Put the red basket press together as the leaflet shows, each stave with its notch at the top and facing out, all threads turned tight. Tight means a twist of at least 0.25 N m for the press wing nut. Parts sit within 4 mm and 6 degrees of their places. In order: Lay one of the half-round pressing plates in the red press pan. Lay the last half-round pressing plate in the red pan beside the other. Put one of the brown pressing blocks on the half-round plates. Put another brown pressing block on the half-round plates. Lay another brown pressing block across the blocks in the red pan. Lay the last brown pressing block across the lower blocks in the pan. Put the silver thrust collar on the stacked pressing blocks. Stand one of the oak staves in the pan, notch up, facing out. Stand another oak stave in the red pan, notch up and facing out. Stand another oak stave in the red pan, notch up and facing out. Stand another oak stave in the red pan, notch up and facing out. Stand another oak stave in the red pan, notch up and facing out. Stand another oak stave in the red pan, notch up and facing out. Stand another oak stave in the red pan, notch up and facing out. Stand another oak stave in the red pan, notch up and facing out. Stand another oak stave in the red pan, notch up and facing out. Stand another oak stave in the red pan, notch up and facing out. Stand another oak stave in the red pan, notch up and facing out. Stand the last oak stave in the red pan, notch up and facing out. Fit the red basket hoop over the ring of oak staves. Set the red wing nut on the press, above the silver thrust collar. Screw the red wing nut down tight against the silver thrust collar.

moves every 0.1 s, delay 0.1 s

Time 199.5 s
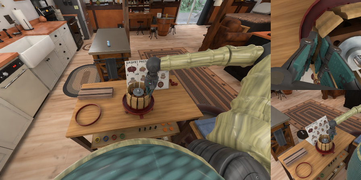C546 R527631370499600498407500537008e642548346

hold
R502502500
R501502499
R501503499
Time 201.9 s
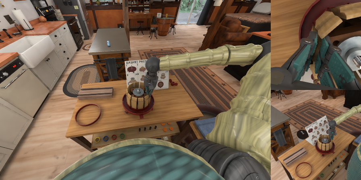C546 R527631370500600498407501537008e641547347

R502503501
R502503501
R502502501
R502502501
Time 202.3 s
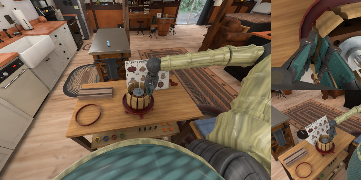C546 R527631370499600499407500537008e642548346

R503503501
R502503500
R501503499
R501503499
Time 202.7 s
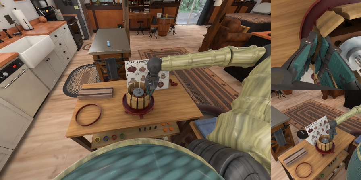C546 R528631370499600499407499537008e643548345

R501502499
R500503498
R499503498
R499503497
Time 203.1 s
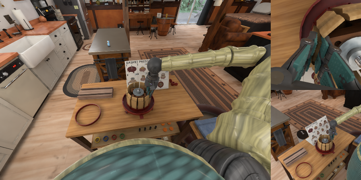C546 R528631369499600500407499537008e643548345

R499502498
R498503498
R498503498
R497503498
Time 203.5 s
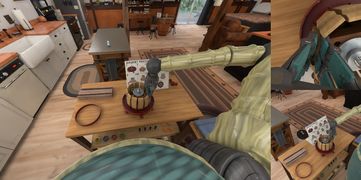C546 R527631369500600501407500537008e642547346

R497502499
R497503499
hold
R498502500
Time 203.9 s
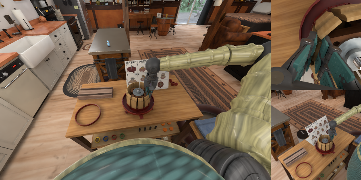C546 R527631369501600501407501536008e641546347

R499502501
R500503500
R501503500
hold
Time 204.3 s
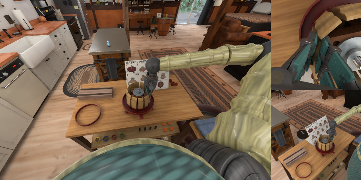C546 R527631369500600500407500537008e641547346

R500502500500501500500
R500502499500502500500
R500503500
R500503500500498500500
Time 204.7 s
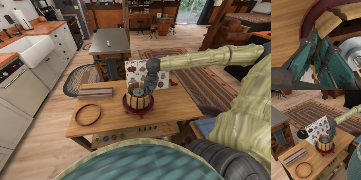C546 R527631369500600499407500538008e642547346

R500503499500497500500
hold
R501502499500501500500
R500503500500503500500
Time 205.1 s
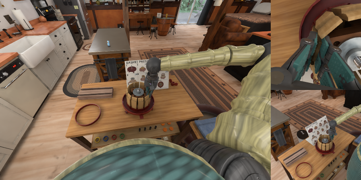C546 R527631369499600500407499536008e642547346

R499503499
R499503499500499499500
R499503500500497500500
R499502500500497500500
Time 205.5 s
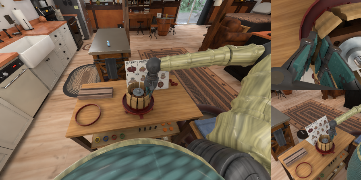C546 R527631369500600500407500537008e642547346

R500503499500500500500
R500503500500503500500
R499503501500503500500
R499502500500500500500
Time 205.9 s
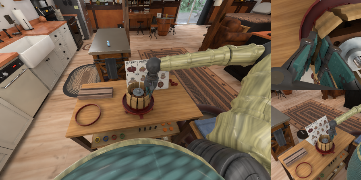C546 R527631369500600499407500538008e641546346

R500503500500497500500
R500503500500497500500
R501503500
R501502499501502500500
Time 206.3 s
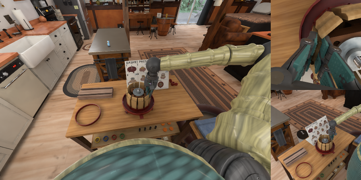C546 R527631369500600499406500535008e642546346

R500503499501504500500
R500503499500502500500
R500503500500498499500
R500503499500496499500
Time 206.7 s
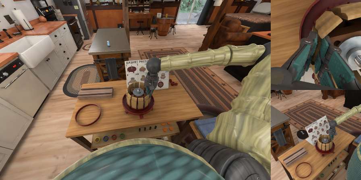C546 R527631369499600500407500538008e642546346

R500502498500498500500
R500503498500501500500
R499503499500503500500
R498503499
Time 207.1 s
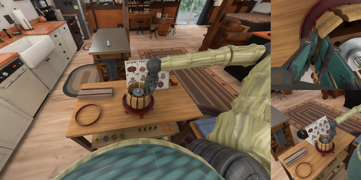C546 R527631369500600500407500537008e642546346

R498502499499499500500
R498502500499497500500
R498503501
R499503500500500501500
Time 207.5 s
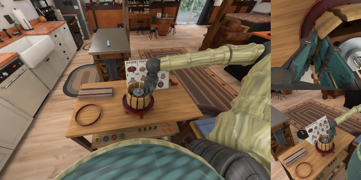C546 R527631369500600500407501536008e641545347

R499502500500503501500
R500502501
R500503501500500501500
R500503501501498500500
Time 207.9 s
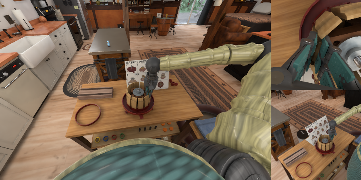C546 R527631369500600499407500538008e641546346

R501503500501497500500
R501502500501499500500
R501502500501502500500
R501503499500503500500
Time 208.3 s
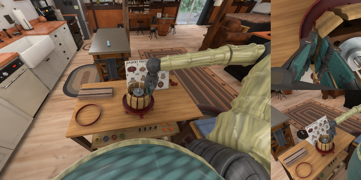C546 R527631369499600499407500537008e642546346

R501503499
R501503499500498499500
R500502498500496499500
R500503498500498499500
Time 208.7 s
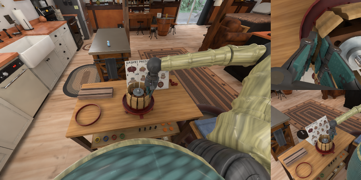C546 R528631369499600499407499536008e642546345

R499503498500502499500
R499503498500504500500
R499503497
R499502498499499500500
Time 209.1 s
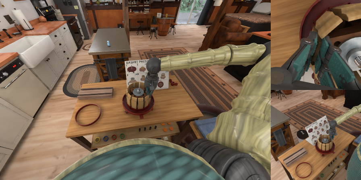C546 R527631369500600501408499538008e642546346

R498503499499496500500
R497503499
R498502499499501500500
R498502499499503501500
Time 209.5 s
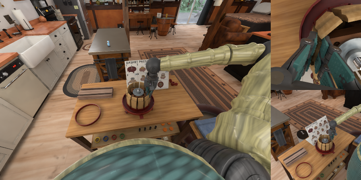C546 R527631369501600500407500536008e640545347

R498503499
R498503500
R498502501499499501500
R499502501499498501500
